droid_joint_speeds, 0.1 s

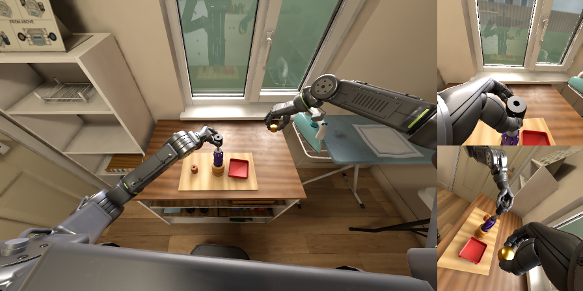R joints 93 49 -101 86 120 -54 -49, 557 -178 351, 0 1 -100, 26 97 1, 22, tips 13 22 104, 20 55 105, 5 56 105, -8 36 47, -18 35 42. L joints 26 30 -42 114 17 -59 88, 539 46 282, 22 -67 -71, -95 -31 0, 31, tips 12 -14 104, 20 -58 106, 5 -57 105, -8 -34 50, -18 -33 45. Torso joints 880. Base. Head 5 52. Camera 129 5 763, 61 5 -79, 8 -100 0

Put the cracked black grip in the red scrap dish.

[0.00, 0.00, 0.00, 0.00, 0.00, 0.00, 0.00, 0.92, 0.000, 0.000, 0.000, 0.000, 0.000, 0.000, 0.000, 0.000, 0.000, 0.000, 0.000, 0.000, 0.000, 0.000, 0.000, 0.10, 0.02, 0.04, 0.10, 0.10, -0.16, 0.00, 0.80, 0.000, 0.000, 0.000, 0.000, 0.000, 0.000, 0.000, 0.000, 0.000, 0.000, 0.000, 0.000, -0.005, -0.010, -0.010, -0.002, 0.000, 0.000, 0.00, 0.00, 0.00]
